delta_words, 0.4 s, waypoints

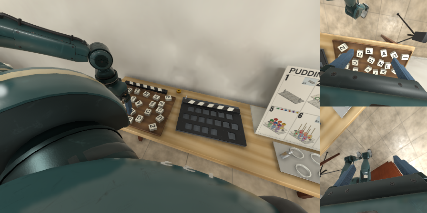R 409 262 -94, 0 100 1, 71 1 -71, 110. L -175 374 346, -1 100 -1, -91 -1 42, 110. Base. Head 45 47. Camera 508, 0 73 68, 100 0 0

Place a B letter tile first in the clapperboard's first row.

R right 0 L right 4 down 10 away 11 cw 3 close 40 B500500500
